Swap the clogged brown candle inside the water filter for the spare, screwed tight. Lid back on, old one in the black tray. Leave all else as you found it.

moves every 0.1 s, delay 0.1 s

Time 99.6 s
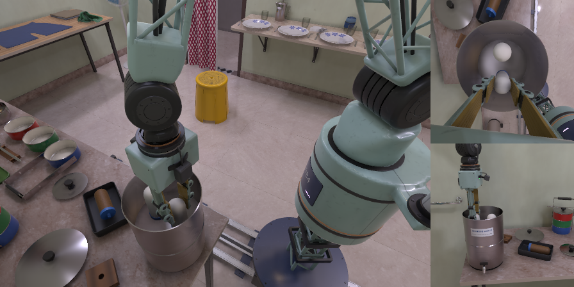C544 R476637329500600500570500571046e514441340

R499501502500542500500
R499501502500542500500
R500501502501542500500
R500501501501541500500
R500501501501542500500
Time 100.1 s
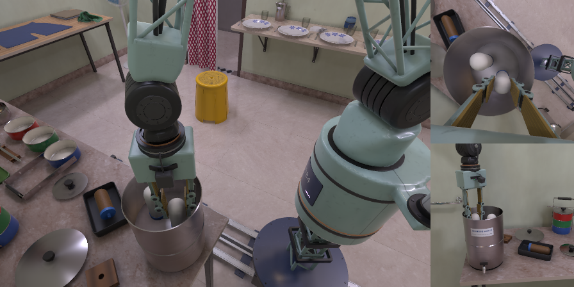C544 R476637329500600500600500502046e514441340

R500501501501542500500
R500501501501542500500
R501501501500542500500
R501501501500542500500
R501501501500542500500
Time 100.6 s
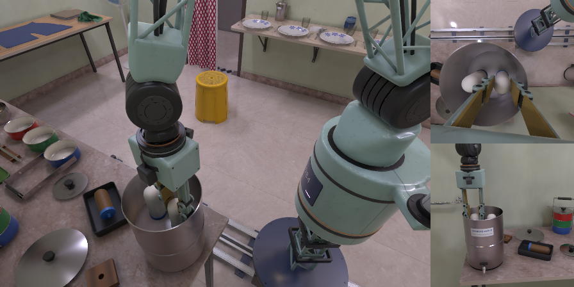C544 R476637329500600500573500431046e514441340

R501501501501542499500
R501501500501542499500
R500502500500542500500
R500502500500542500500
R500502499500542500500
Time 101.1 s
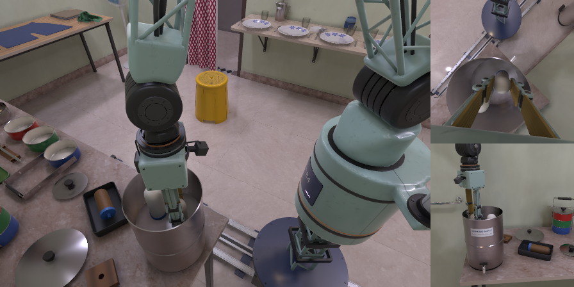C544 R477637329501600500503500400046e514441339

R499502499500542501500
R499502499500542501500
R499502499499541501500
R498502498499542500500
R498501498499541501500
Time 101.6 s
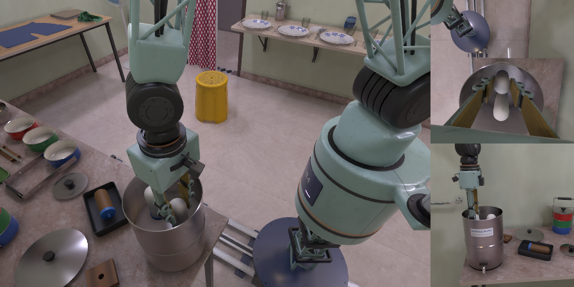C544 R477637329501600500433501426046e514441339

R498501498500541501500
R498501498500540501500
R497501498499540501500
R497501498499540501500
R497501498499541501500
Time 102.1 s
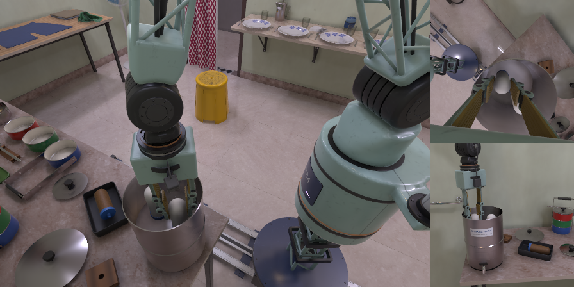C544 R477637329500600500400501492046e514441339

R497501498499540501500
R497501498500540501500
R496501499500540501500
R496501499500541501500
R496501499500536501500
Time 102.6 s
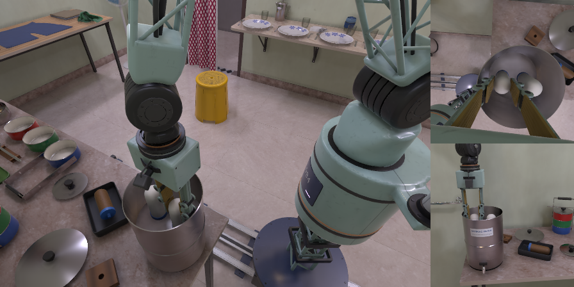C544 R477637329501600500421500562046e513441339

R496501499500521501500
hold
hold
hold
R498501500
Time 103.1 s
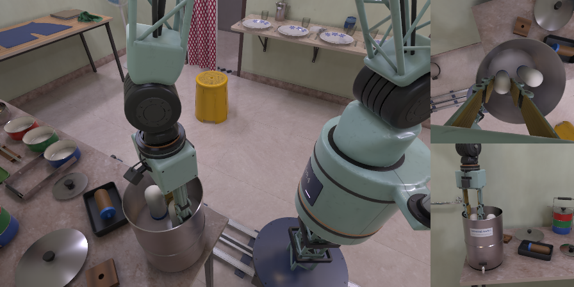C544 R477637328501600500440500580046e513441339

R500502501500500502510
R500502501500500501508
hold
hold
R501499500500497501500
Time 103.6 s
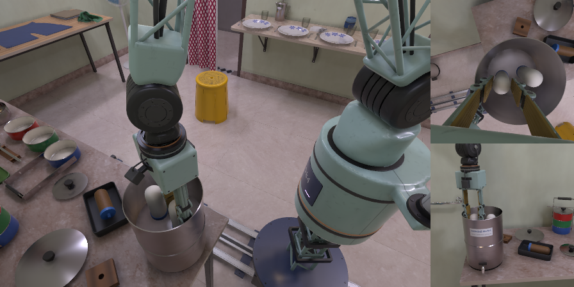C544 R477638329500600500440500580054e513441339

R500500500500483501500
R500500500500468500500
R500500500500461500500
R500500500500459500500
R500500500500459500500
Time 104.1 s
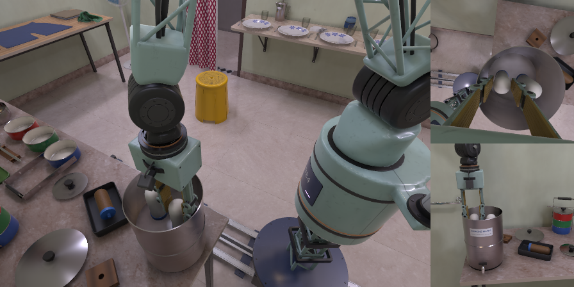C544 R477638329500600500410500544054e513441339

R500500500500459500500
R500500501500460500500
R500500500500460500500
R500500500500460500500
R500500500500459500500
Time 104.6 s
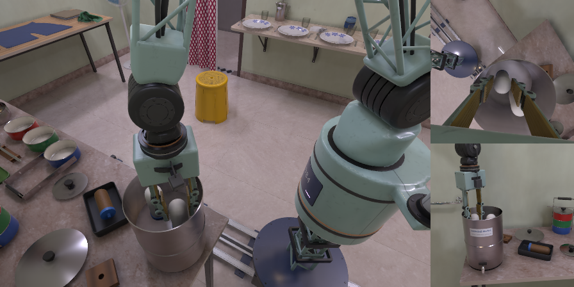C544 R477638329500600499405500469054e513441340

R500500500500459500500
R500500500500460500500
R500500500500459500500
R500500500500459500500
R500500500500460500500
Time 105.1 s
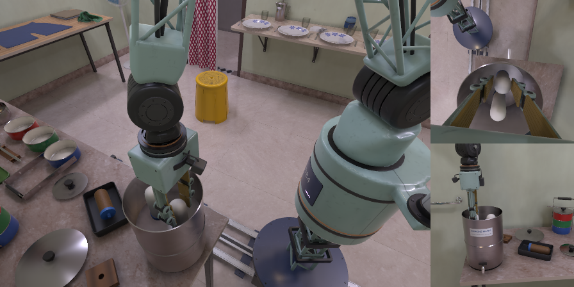C544 R477638329500600499454500411054e513441340

R500500500500460500500
R500500500500459500500
R500500500500460500500
R500500500500460500500
R500500500500459500500
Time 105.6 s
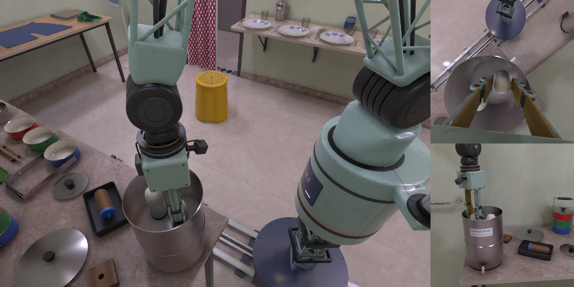C544 R477638329501600500528500404054e513441340

R500500500500459500500
R500500500500460500500
R501500500500460500500
R500500500500460500500
R500500500500459501500
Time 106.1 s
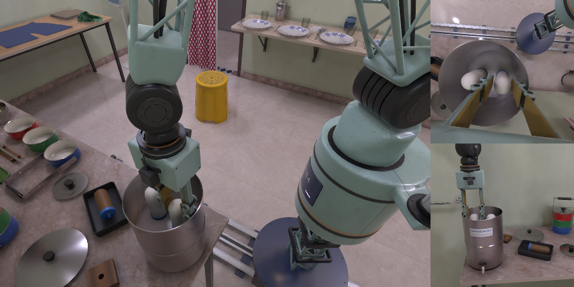C544 R477638329501600500587499450054e513441339

R500500500500459501500
R500500500500460500500
R500500500500460500500
R500500500500459500500
R500500500500459500500
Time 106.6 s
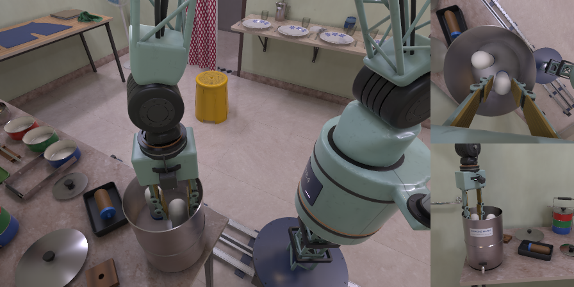C544 R477638329500600500597500525054e513441339

R499500500500460500500
R500500500500460500500
R500500500500460500500
R500500500500459500500
R500500500500460500500
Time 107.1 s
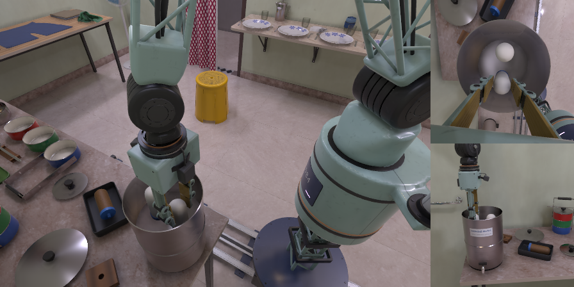C544 R477638329500600500552500585054e513441339

R500500500500464500500
R500500500500469500500
R500500500500479500500
R500500500500488500500
hold
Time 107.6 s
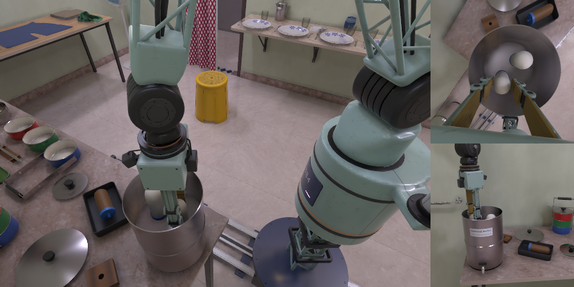C544 R477638329500600500499500600054e513441339

hold
R500500500500500500460
R500500500500500500460
R500500500500500500460
R500500500500500500460
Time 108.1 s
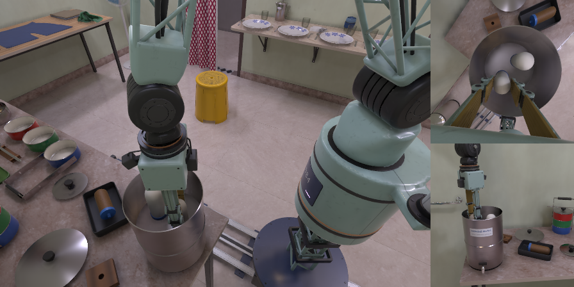C544 R477638328500600500497500600047e513441339

R500500501500500500490
R500500501500500500490
R500500501500502500490
R500500501500516500500
R500500501500531500500
R500500501500539500500
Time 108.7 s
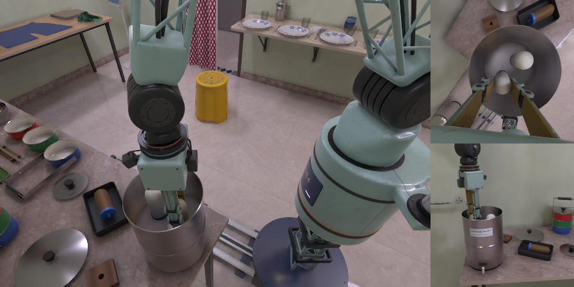C544 R477638329500600500506500600047e513441339

R499500500500541500500
R499500500500541500500
R499500500500542500500
R499500500501542501500
R499500500501541500500
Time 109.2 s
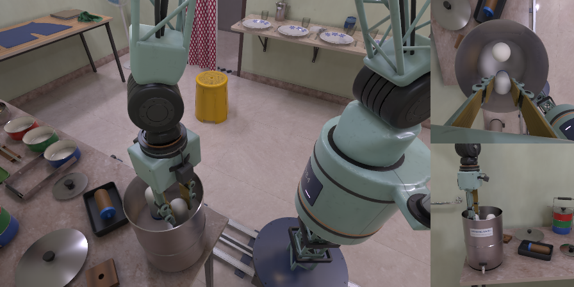C544 R477638329500600500573500569047e513441340

R499500499500542500500
R499500500500542500500
R499500499500542500500
R499500499500542500500
R498500499500542500500
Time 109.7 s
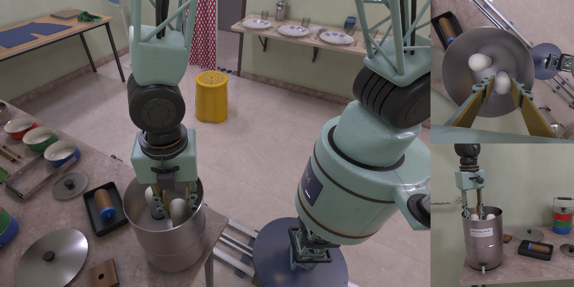C544 R477638329500600501600500499047e513441339

R498500500500542500500
R498500500499542500500
R498500500499542501500
R498500499500542501500
R498500500500542500500
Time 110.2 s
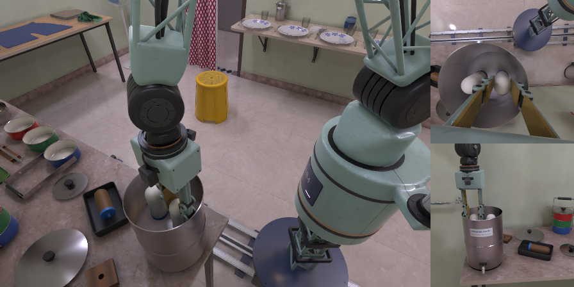C544 R477638329500600500570500429047e513441339

R498500500500541500500
R498500500500542501500
R498500500500542501500
R498500500500542501500
R497500500500542501500
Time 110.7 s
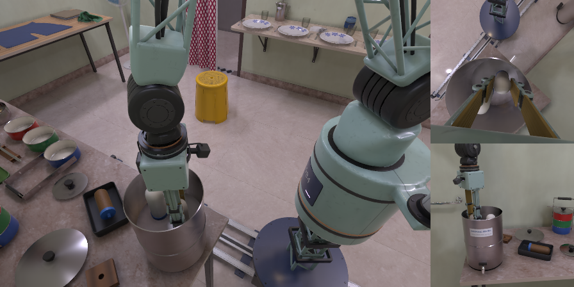C544 R477638329501600500500500400047e513441339

R497500500500541501500
R497500500500542500500
R497500500500542501500
R497500500500541501500
R497500500500540501500
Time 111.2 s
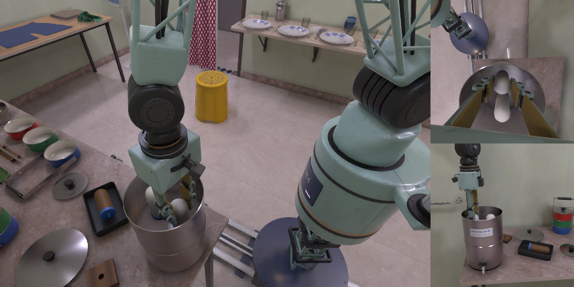C544 R477638329501600500430500429047e513441339

R497500500500540501500
R497500500500540501500
R497500500500541501500
R498500500500533501500
R498500500500517501500
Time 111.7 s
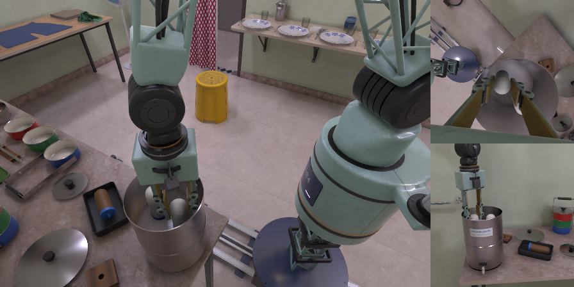C544 R477638329500600500400500496047e513441339

hold
hold
R499500501
R499500501500500501510
R499500501500500501507
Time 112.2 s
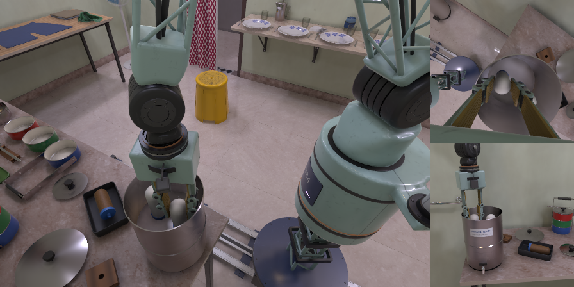C544 R477638329500600500401500511047e513441339

hold
hold
R500500500500497500500
R501500500500483500500
R500500500500468500500
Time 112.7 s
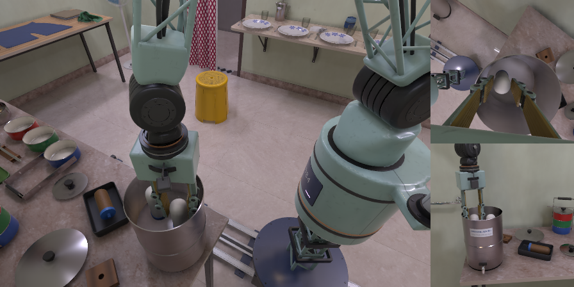C544 R477638329500600500400500506054e513441340

R500500500500460500500
R500500500500459500500
R500500500500460500500
R500500500500459500500
R500500500500459500500
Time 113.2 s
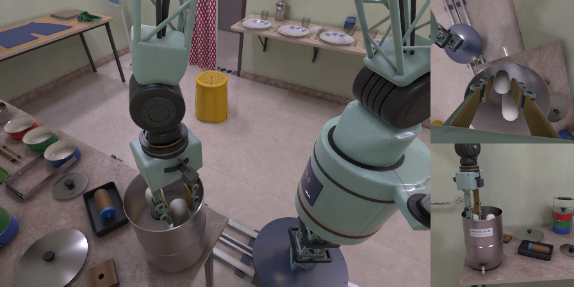C544 R477638329500600500422500437054e513441340

R500500500500459500500
R500500500500460500500
R500500500500460500500
R500500500500459500500
R500500500500459500500
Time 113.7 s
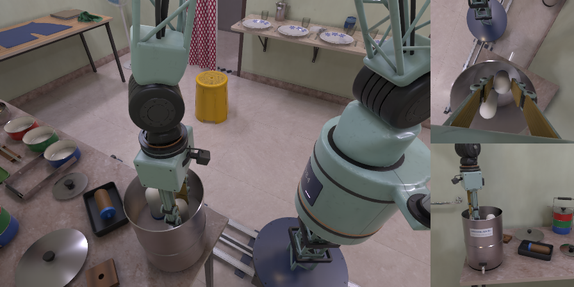C544 R477638329500600500488500401054e513441340

R500500500500460500500
R500500500500460500500
R500500500500459500500
R500500500500459500500
R500500500500460500500
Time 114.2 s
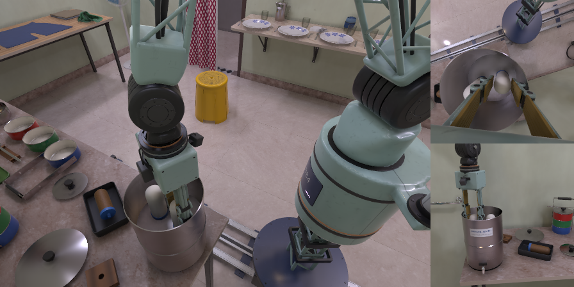C544 R477638329501600500561500421054e513441339

R500500500500460500500
R500500500500460500500
R500500500500459500500
R500500500500459500500
R500500500500459500500
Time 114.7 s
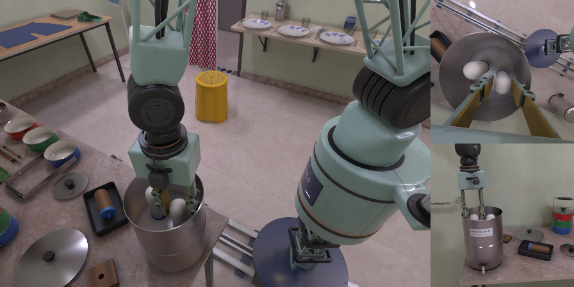C544 R477638329501600500599500485054e513441339

R500500500500459500500
R500500500500460500500
R500500500500460500500
R500500500500460500500
R500500500500459500500
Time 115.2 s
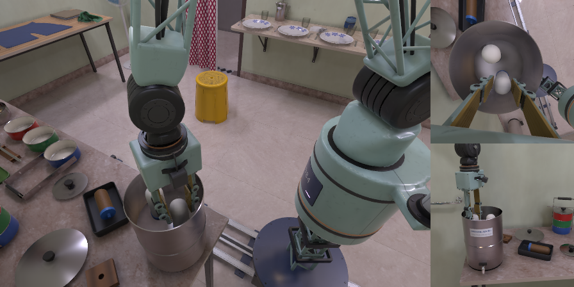C544 R477638329500600500582499558054e513441339

R500500500500459500500
R500500500500459500500
R500500500500461500500
R500500500500465500500
R500500500500473500500
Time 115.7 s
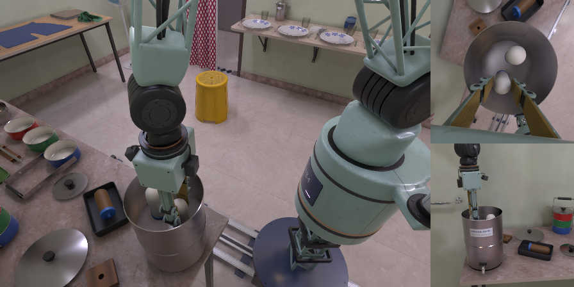C544 R477638329500600501520499598054e513441339

R500500500499483500500
R500500500499492500500
R500500500500497500500
hold
hold
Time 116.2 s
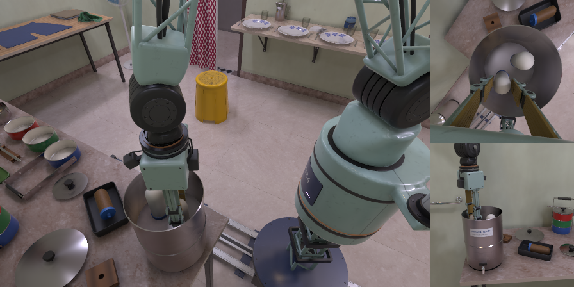C544 R477638329500600500497500600054e513441339

R500500501500500500460
R500500500500500500460
R500500500500500500460
R500500500500500500460
R500500500500500500490
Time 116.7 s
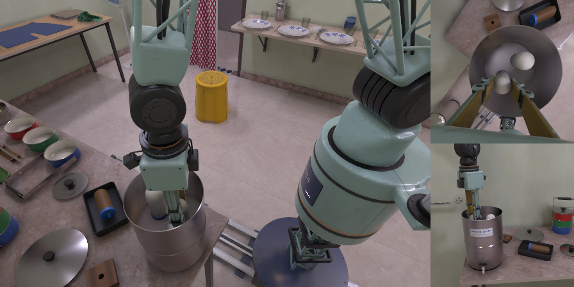C544 R477638329500600500497500600047e513441339

R500500500500500500490
R500500500500506500490
R500500500500522500500
R500500500500535500500
R499500500500540501500
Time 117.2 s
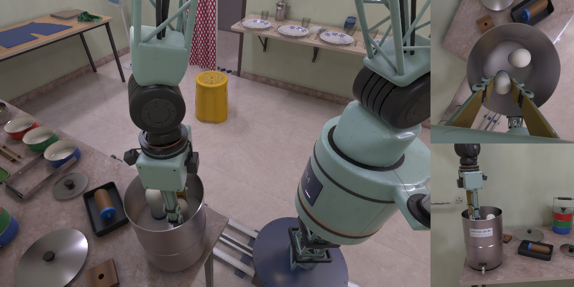C544 R477638329500600500518500598046e513441339

R499500500500541500500
R499500500500542500500
R499500500500542500500
R499500500500541500500
R499500500500541500500
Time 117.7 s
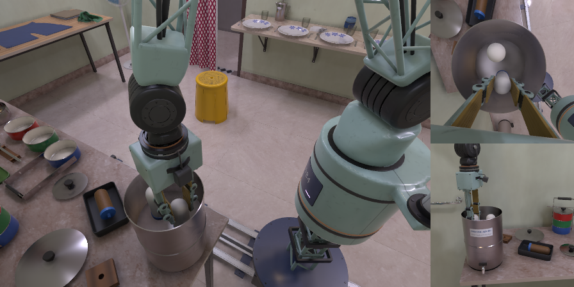C544 R477638329500600500581500558046e513441339

R499500499500542500500
R499500499500542500500
R499500499500542500500
R499500500500542500500
R499500500500542500500
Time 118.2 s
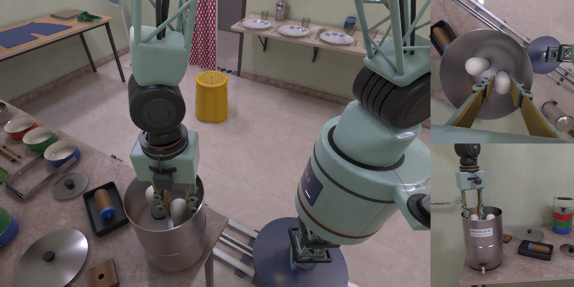C544 R478638329501600500599500484046e513441339

R499500499500542500500
R499500499500542500500
R498500500500541501500
R498500500500541501500
R498500500500542501500
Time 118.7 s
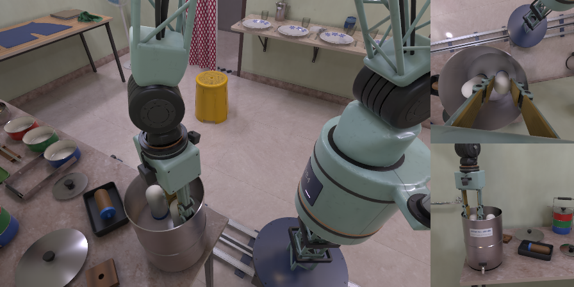C544 R478638329501600500560500420046e513442339

R498500500500542501500
R498500500500542500500
R498500500500542500500
R498500500500542501500
R498500500500542501500
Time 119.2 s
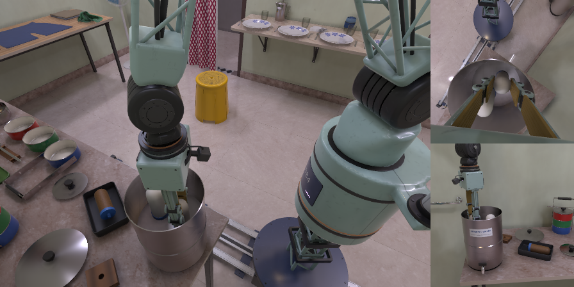C544 R478638329501600500486500401046e513442339

R497500500500542501500
R497500500500542501500
R497500500500541501500
R497500500500540501500
R497500500500540501500
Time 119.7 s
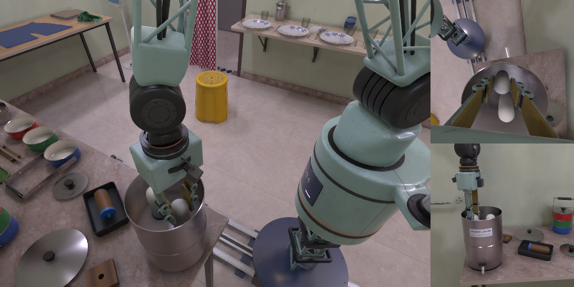C544 R478638329501600500421500439046e513442339

R497500500500541501500
R497500501500540501500
R497500500500539501500
R498500500500527501500
R498500500500511501500
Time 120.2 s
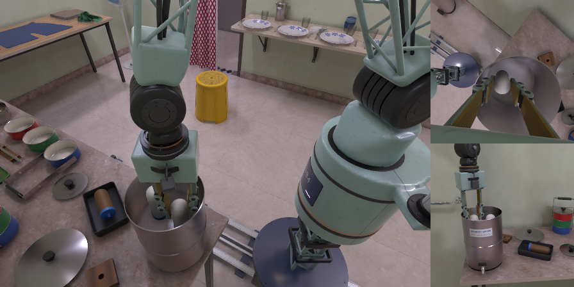C544 R478638329500600500400500507046e513442339

hold
hold
R498500501
R499500501500500501510
R500500501500500501508
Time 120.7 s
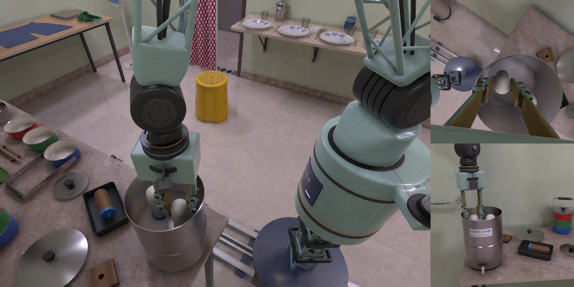C544 R478638329500600499401500511046e513442339

hold
hold
R500500500500497500500
R500500500500483500500
R500500500500468500500
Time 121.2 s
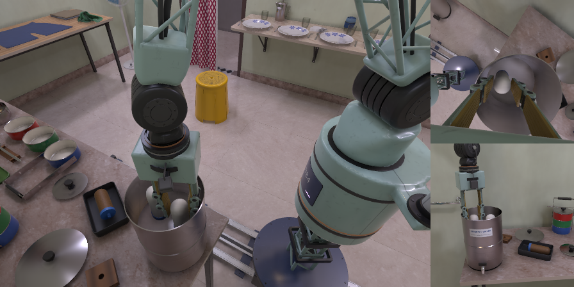C544 R478638329500600499400500506054e513441340

R500500500500460500500
R500500500500459500500
R500500500500459500500
R500500500500460500500
R500500500500460500500
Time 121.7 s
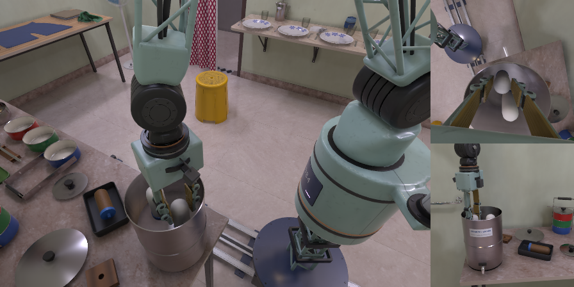C544 R478638329500600499422500437054e513441340

R500500500500459500500
R500500500500459500500
R499500500500459500500
R499500500500459500500
R500500500500460500500
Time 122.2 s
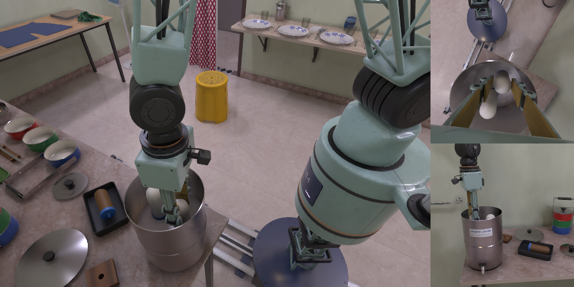C544 R478638329501600500488500401054e513442340

R501500500500460501500
R500500500500459501500
R500500500500459500500
R500500500500460500500
R500500500500460500500
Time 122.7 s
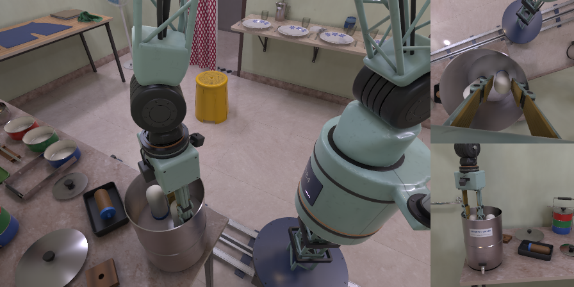C544 R478638329500600500560500420054e513441339

R500500500500459500500
R500500500500459500500
R500500500500459500500
R500500500500459500500
R500500500500459500500
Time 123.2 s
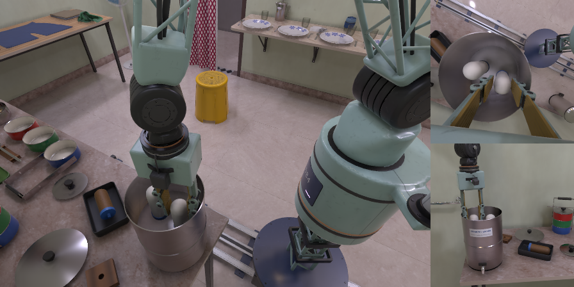C544 R478638329500600500599500485054e513441339

R500500500500460500500
R500500500500460500500
R500500500500459500500
R500500500500459501500
R500500500500460501500
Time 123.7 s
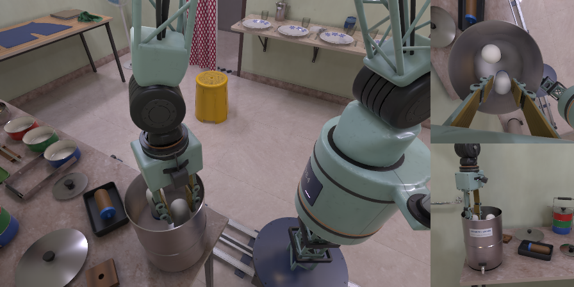C544 R478638329501600500586499552054e513442339

R500500500500460500500
R500500500500459500500
R500500500500461500500
R500500500500465500500
R500500500500472500500
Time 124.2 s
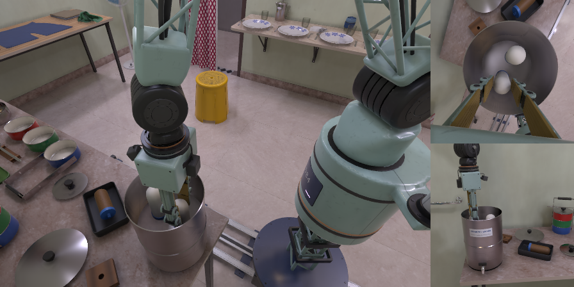C544 R478638329500600500520500598054e513441339

R500500500500483500500
R500500500500492500500
hold
hold
R500500500500500500460
R500500500500500500460
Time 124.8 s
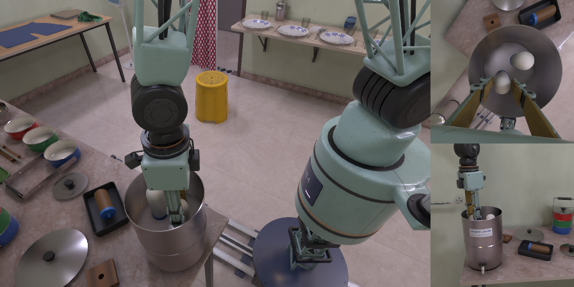C544 R478638329500600500497500600054e513441339

R500500500500500500460
R500500500500500500460
R500500500500500500490
R500500500500500500490
R500500500500501500490
